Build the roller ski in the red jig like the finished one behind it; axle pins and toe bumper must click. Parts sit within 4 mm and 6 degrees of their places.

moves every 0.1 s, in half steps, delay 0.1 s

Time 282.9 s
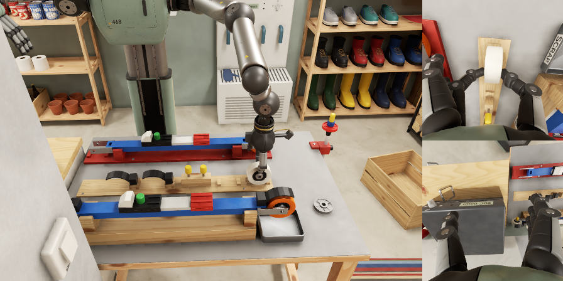C536 R344580476499600501600501505126t500425645i523574647m500574647r477574647e317503548 L539669446500600500504500400023t500521643i523414641m500481646r477411640e523570515

L480416511t500467482i500507503m500548466r500501500
L451416519
L411440527t500467483i500503501m500548467r500502501
L383466535t500467482m500548466r500505503
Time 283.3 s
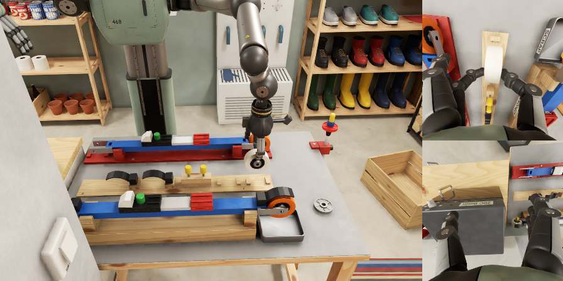C536 R344580476499600500600501505126t500425645i523574647m500574647r477574647e317503548 L532654448500600500504500400023t500521643i523422645m500481646r477413641e529559520

L375480534500500498500
L375486532e486480492
L375486532e474480483
L373486534e465476479
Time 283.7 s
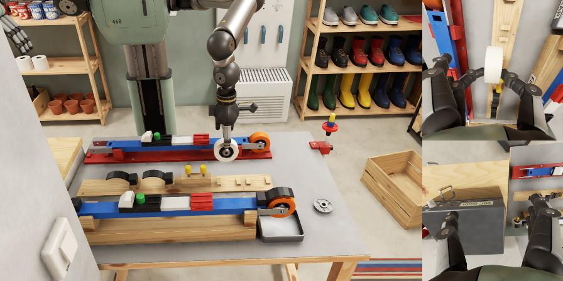C536 R344580476499600501600501505126t500425645i523574647m500574647r477574647e316502548 L504650455501600500504500400023t500521643i523422645m500481646r477417643e528554520

L375488536e455476475
L377484534e451482473
L377484534e445490470
L377486532e433478470
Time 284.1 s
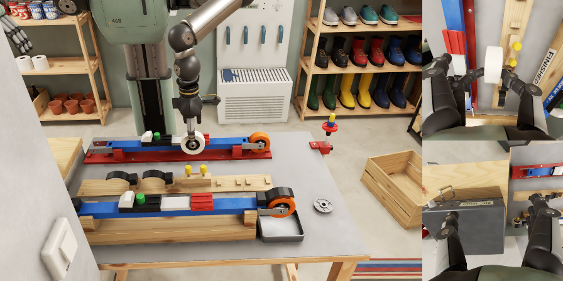C536 R343580476500600500600500505126t500425645i523574647m500574647r477574647e316502548 L477647462500600500504500400023t500521643i523422645m500481646r477417644e518550515

L377486532e425478470
L375486532e421490470
L373486534
L377486534e409486477
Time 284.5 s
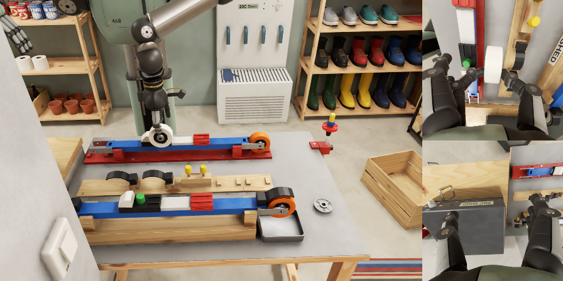C536 R343580476499600500600500505126t500425645i523574647m500574647r477574647e316502548 L449645469500600500504500400023t500521643i523422645m500481646r477417644e502547509

L377486534e398480483
L377486532498500500500e394490487
L377486532e396500491
L377486532e394504497
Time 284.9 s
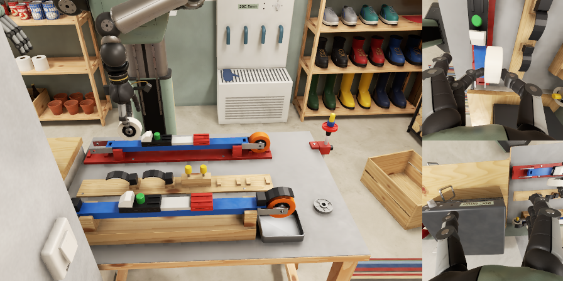C536 R343580476500600501600500505126t500425645i523574647m500574647r477574647e316502548 L421642476500600500504500400023t500521643i523422645m500481646r477418644e480544506

L377488532e390506505
L391510531
L411544525
L443560516
